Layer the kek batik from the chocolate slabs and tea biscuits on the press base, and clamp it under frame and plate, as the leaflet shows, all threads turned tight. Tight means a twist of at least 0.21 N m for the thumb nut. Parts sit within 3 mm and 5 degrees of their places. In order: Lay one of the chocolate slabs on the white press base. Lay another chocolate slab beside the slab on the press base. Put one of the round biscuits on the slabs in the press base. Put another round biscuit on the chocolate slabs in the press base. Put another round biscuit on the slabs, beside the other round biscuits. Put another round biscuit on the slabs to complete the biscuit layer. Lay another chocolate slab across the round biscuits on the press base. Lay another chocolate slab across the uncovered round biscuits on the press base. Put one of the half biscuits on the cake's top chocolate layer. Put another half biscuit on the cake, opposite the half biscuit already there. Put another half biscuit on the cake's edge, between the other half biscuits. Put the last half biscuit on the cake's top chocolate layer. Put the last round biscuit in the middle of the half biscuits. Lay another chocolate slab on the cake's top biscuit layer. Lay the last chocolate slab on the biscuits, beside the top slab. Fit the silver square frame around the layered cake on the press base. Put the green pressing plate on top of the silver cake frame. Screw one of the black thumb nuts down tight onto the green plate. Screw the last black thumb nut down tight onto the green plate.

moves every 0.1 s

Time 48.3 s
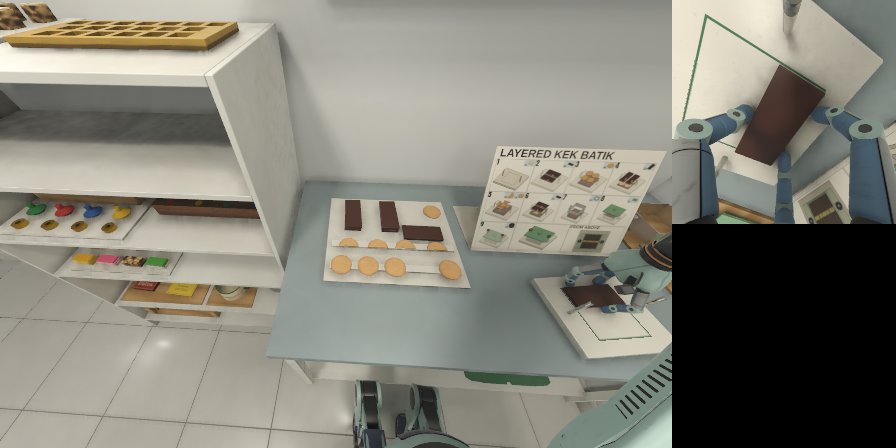C550 R665634308500600500493500600074t500452647i538522646m463522646e600532267

Rm497501500
Rt500501500i503501500m497501500
Rt500501500
Ri502501500
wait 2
R500481500t500495500i505503500m495503500
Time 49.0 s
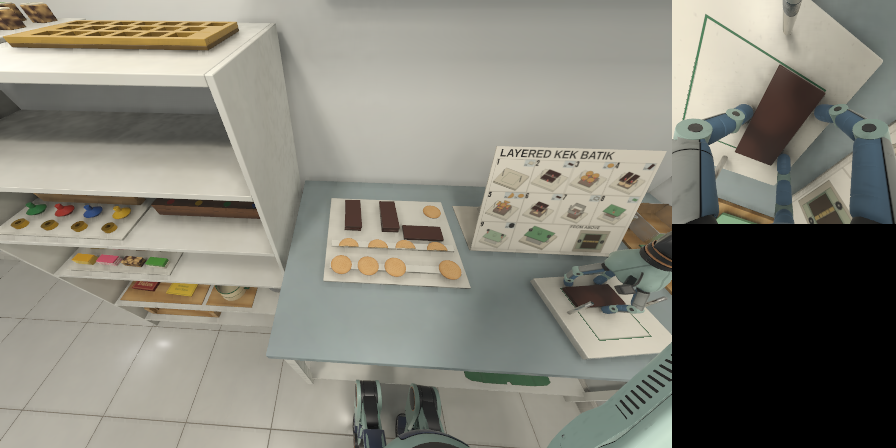C550 R665634308500600500493500600078t500452647i541523646m459523646e600532267

R499461501
R489450504
R477451509
R460466517499501500500
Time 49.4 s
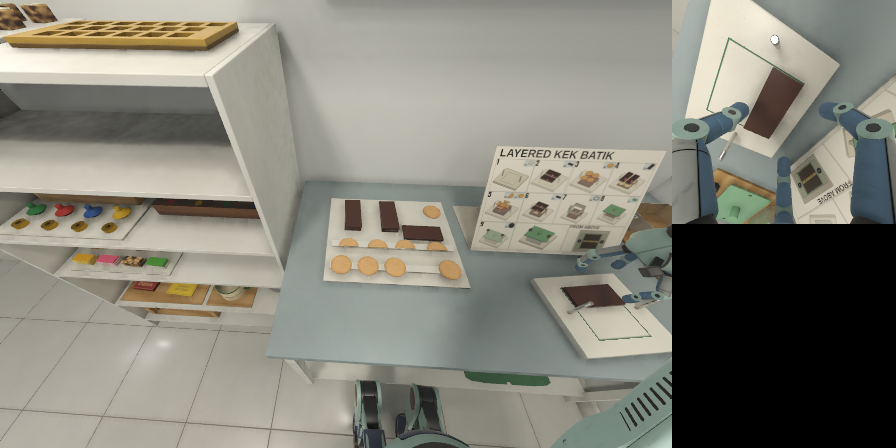C550 R660615310500600501493500600089t500447647i545526646m455526646e592525263

R446485522
R440496524500502501500
R439499525500502501500
R439500525
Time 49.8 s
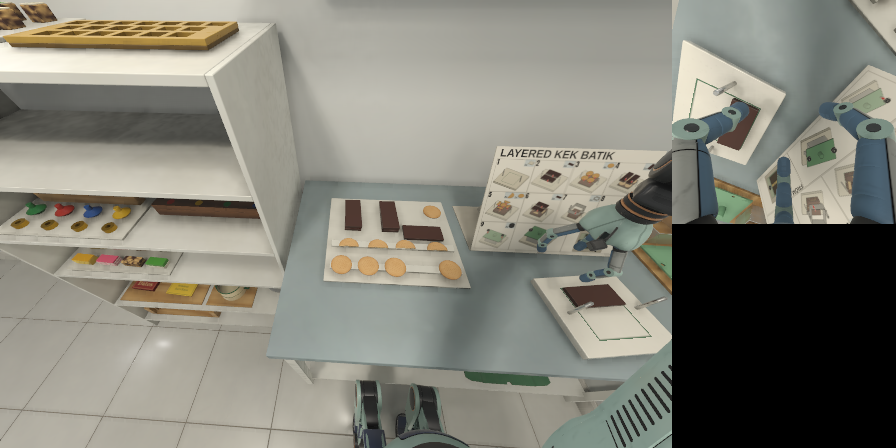C550 R636611320501600500496500600089t500447647i545526646m455526646e578519262

R438500526500501501500
R439500526500502501500
R440500527500502501500
R442500529500502501500
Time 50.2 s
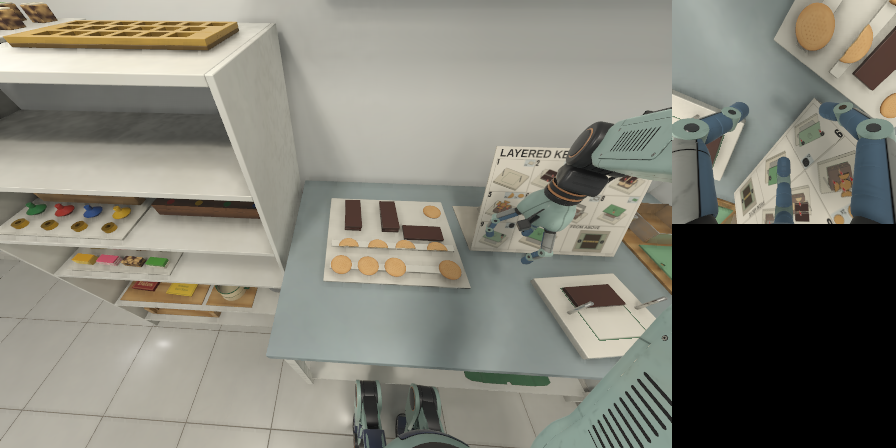C550 R609611331501600500498500600089t500447647i545526646m455526646e568516262

R442501532
R444501536501501501500
R447501539501502501500
R451504543500502501500
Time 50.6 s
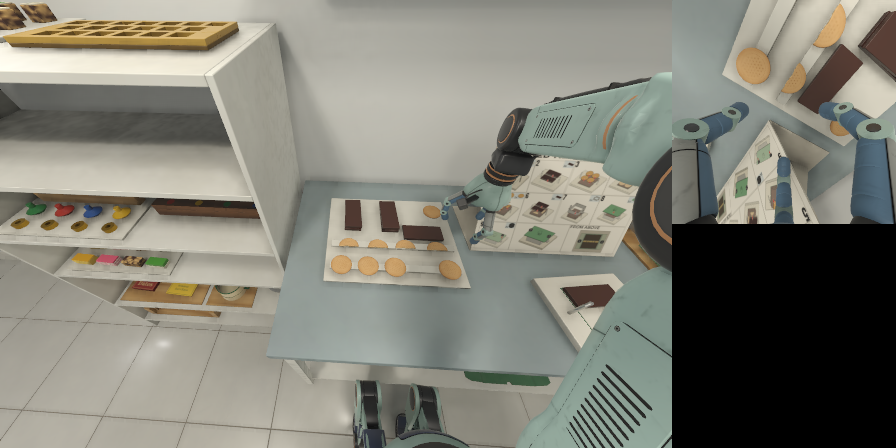C550 R585611346501600500501500600089t500447647i545526646m455526646e563519268

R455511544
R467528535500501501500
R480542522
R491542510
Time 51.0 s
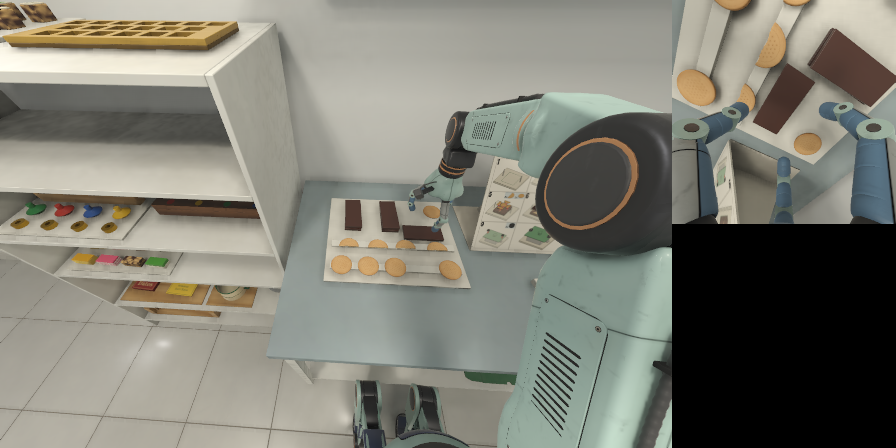C550 R571621360501600499502501600089t500447647i545526646m455526646e560528281

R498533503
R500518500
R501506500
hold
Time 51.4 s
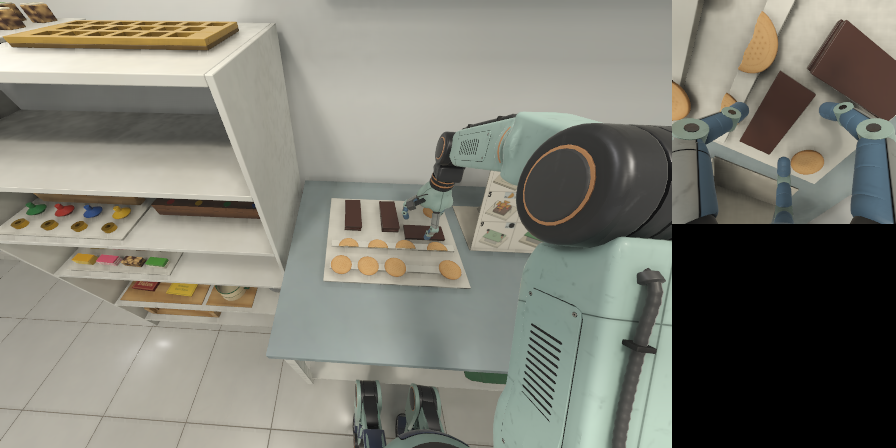C550 R570630361500600499502501600089t500447647i545526646m455526646e560531284

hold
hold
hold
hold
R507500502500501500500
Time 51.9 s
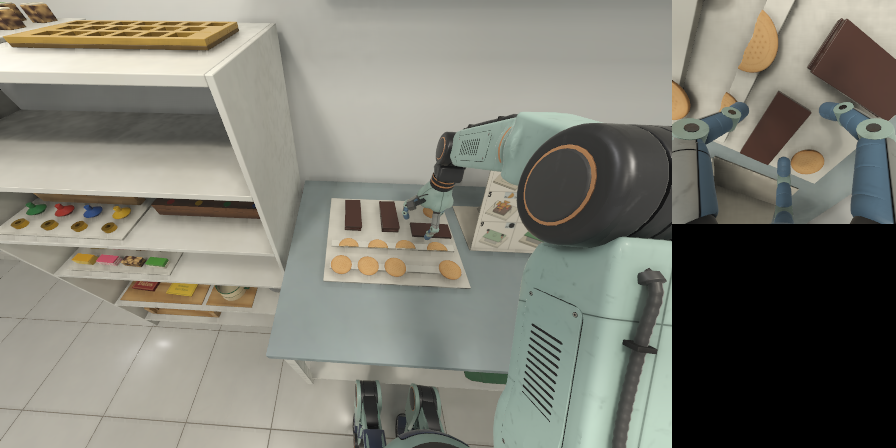C550 R570630361500600500502500600089t500447647i545526646m455526646e560531284

R514499505500503500500
R516499506500503500500
R514499505500503500500
R509500503
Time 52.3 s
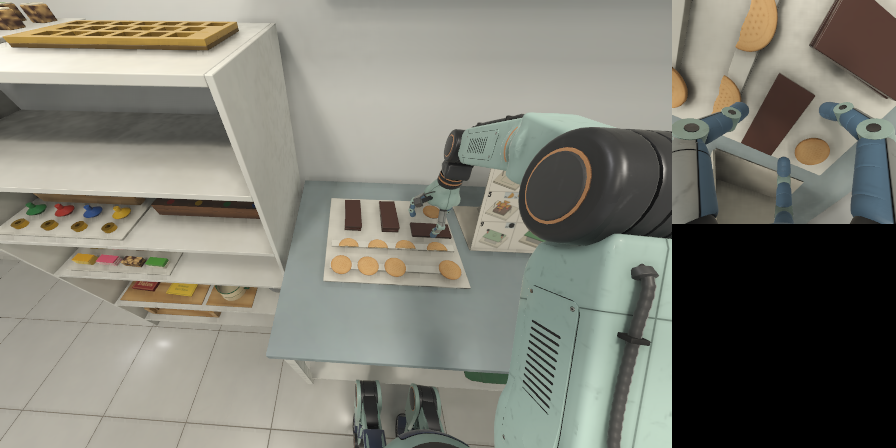C550 R576630363500600500506500600089t500447647i545526646m455526646e563532286

hold
hold
hold
hold
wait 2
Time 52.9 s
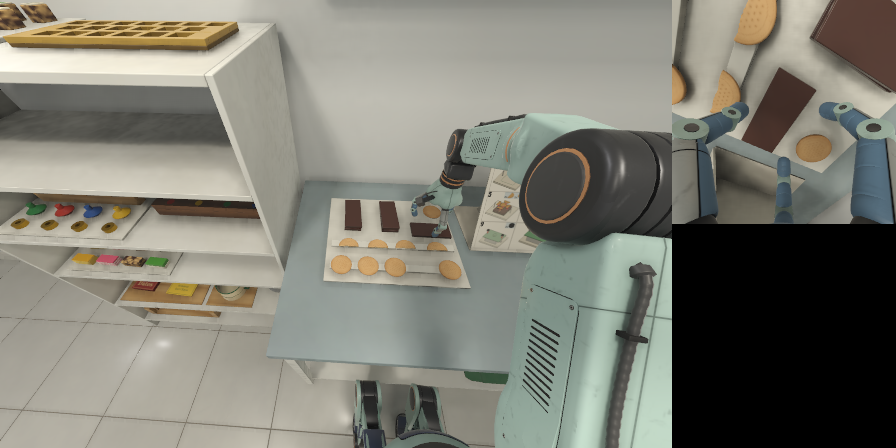C550 R577630364500600500507500600089t500447647i545526646m455526646e563533286

R502508500
R503516500
R502517499
R500514499
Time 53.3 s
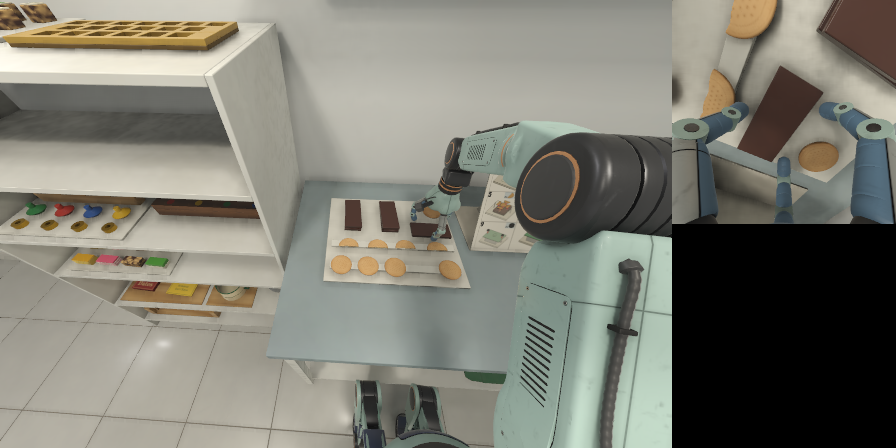C550 R578635363500600500507500600089t500447647i545526646m455526646e564534288

R500508500
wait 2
Rm500501501
Rt500506500i495497500m506497501
Rt500512500i489494500m511494500
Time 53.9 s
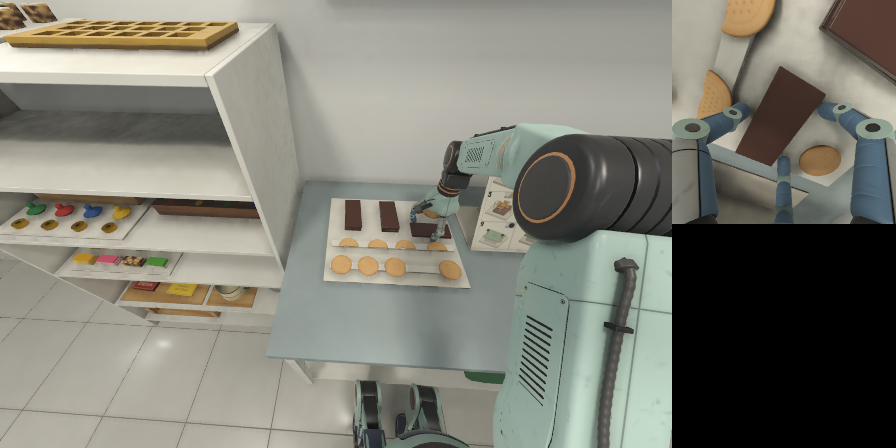C550 R578637364500600500507500600083t500451647i543525646m457525647e564535288

Rt500512500
Rt500502500i496498500m503498500
Rt500503499i496497499m504497499
Ri497496499
Rt500507499i495495499m506495499
hold
Rt500507499m504496500
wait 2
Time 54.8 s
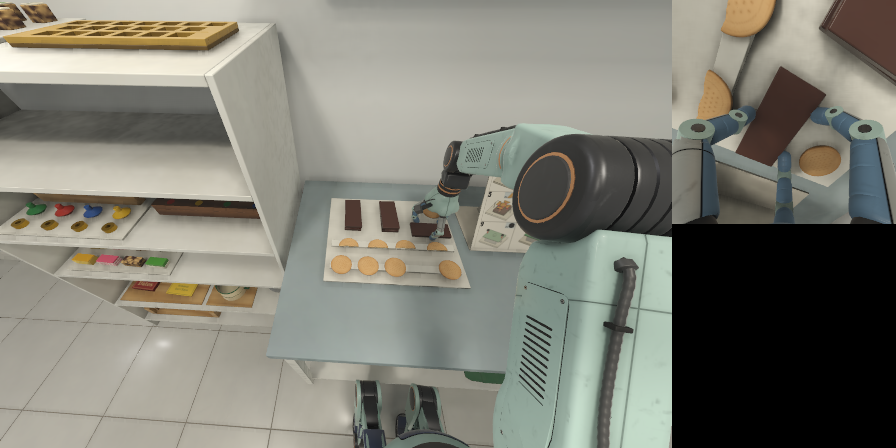C550 R578637364500600500507500600069t500456647i536522646m464522646e564535288

R500492500
R500482500i497495499m503495499
R500468500
R501457499500502500500
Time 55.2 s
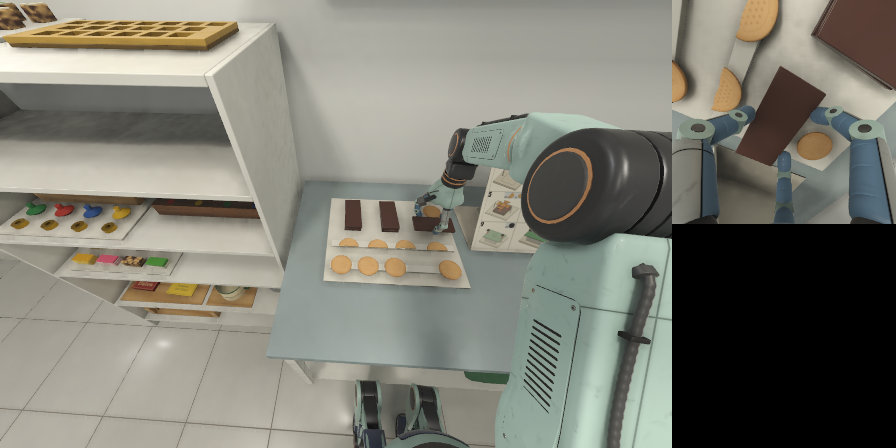C550 R578627363500600500507500600069t500456647i536521646m464521646e563533286

R504455494500515500500
R508460487500530500500
R514472479500537500500
R518483473499538500500i498495500m502495500
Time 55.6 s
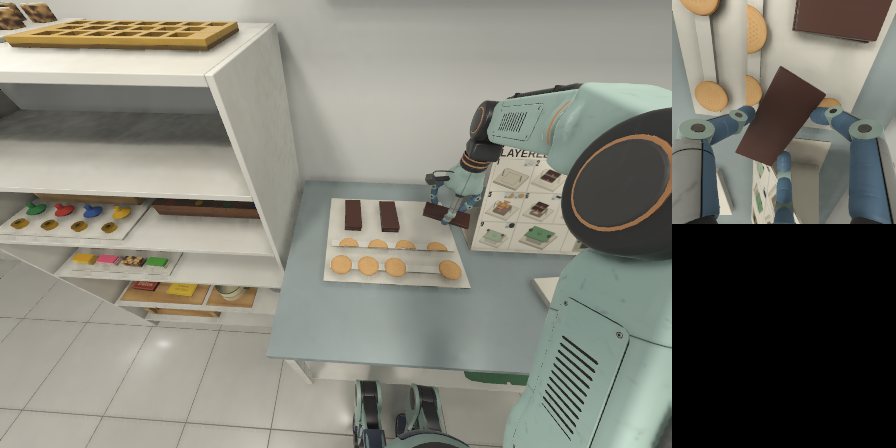C550 R582612356500600501549499587069t500456647i536521646m464521646e563525277

R520492470499538500500
R520497470499538500500
R520499471500538500500
R520500473500538500500
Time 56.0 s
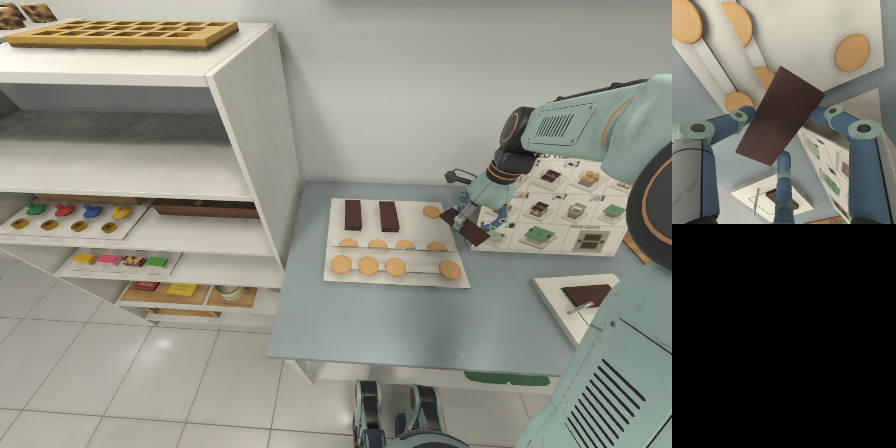C550 R591611344500600501588500547069t500455647i536521647m464521647e564519268

R522500474499538500500
R523500475499538500500
R523500476499538500500
R524499477499538500500
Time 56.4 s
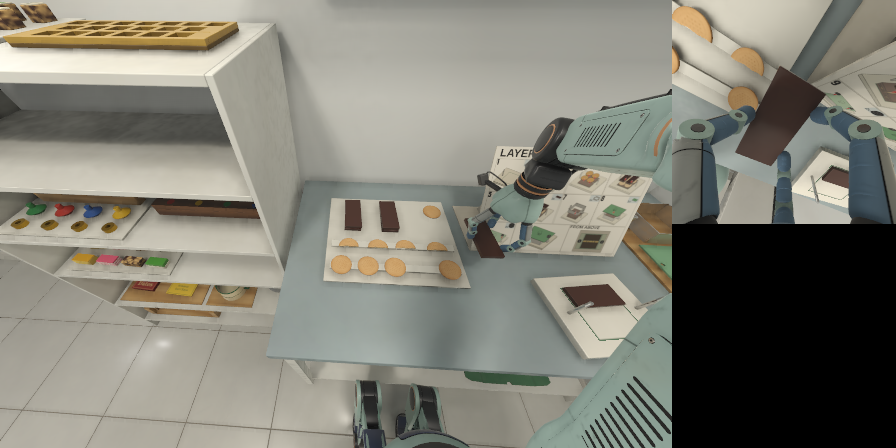C550 R600611333500600500600500491069t500455647i536521647m464521647e566516262

R525499478499538500500
R525500478499538500500
R526500478499538499500
R527500478500538499500
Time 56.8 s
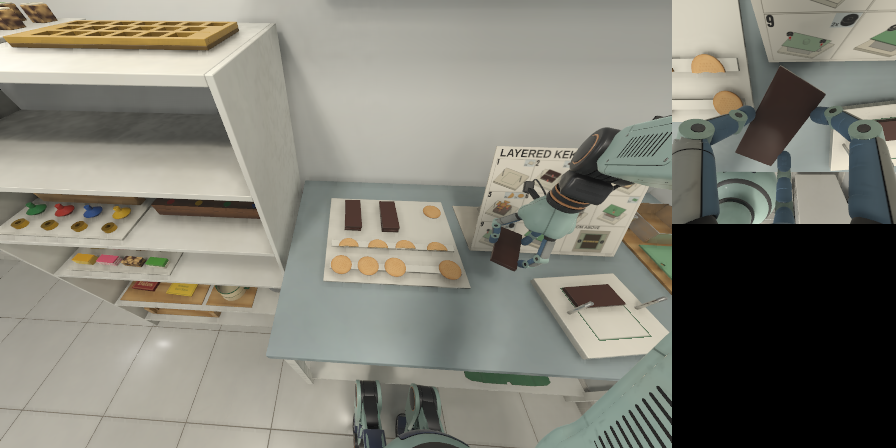C550 R610611325500600500583500444069t500455647i536521647m464521647e567514259

R528499478500538499500
R529499477499538500500
R531500477499538500500
R534500476500536500500
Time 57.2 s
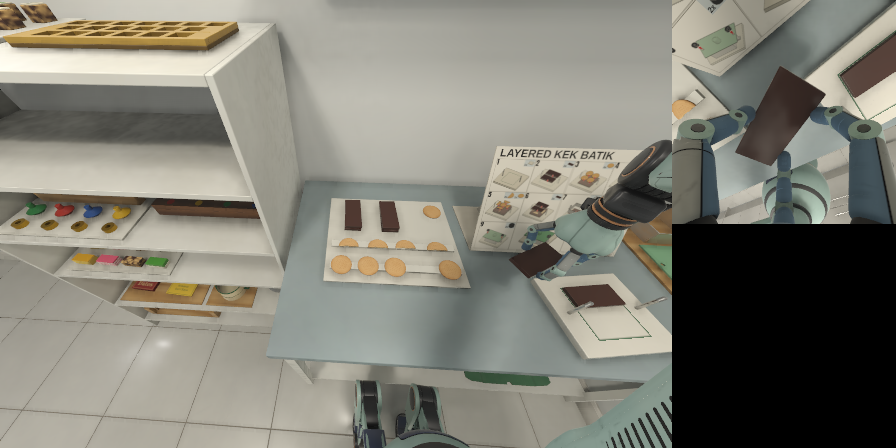C550 R624611314499600500533500406069t500455647i536521647m464521647e570514256

R539500472500529499500
R544500469499521499500
R550500465499511500500
R554500463
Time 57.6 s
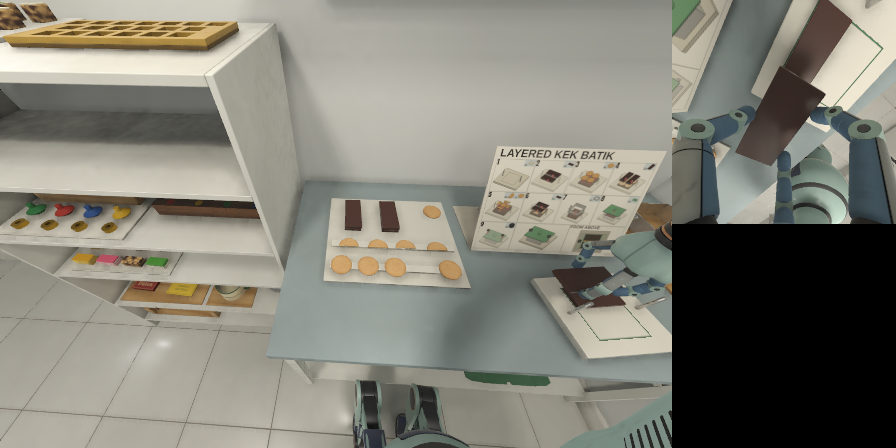C550 R644611299499600500507500400069t500455647i536521647m464521647e577515255

R554502462500500499500
R552507463
R541523471
R528538480
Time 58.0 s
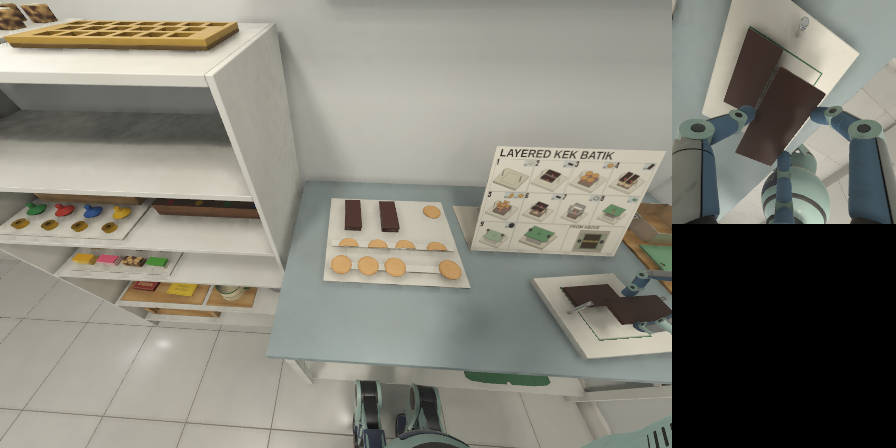C550 R664618286499600501506501400069t500455647i536521647m464521647e590520255

R514539490
R504532497
R499518501
R499506501
